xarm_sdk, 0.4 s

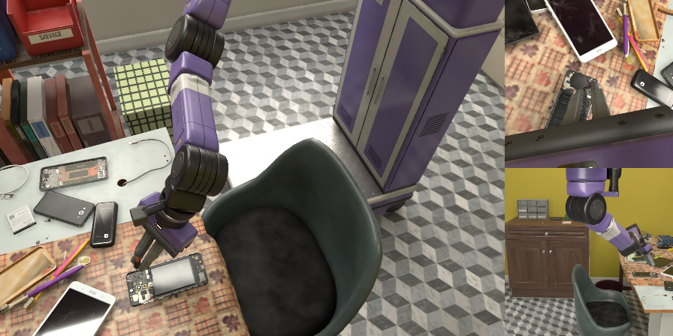R 725 586 84, 52 2 -85, 48 -83 28, 10. Camera 649 1000 826, -21 -59 -78, -95 32 1
arm.set_servo_cartesian([725.5, 586.4, 84.0, 161.9, -26.3, 38.5])
arm.set_gripper_position(77)

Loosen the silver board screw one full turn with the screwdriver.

arm.set_servo_cartesian([731.3, 594.3, 71.6, 177.8, -25.0, 1.7])
arm.set_gripper_position(4)
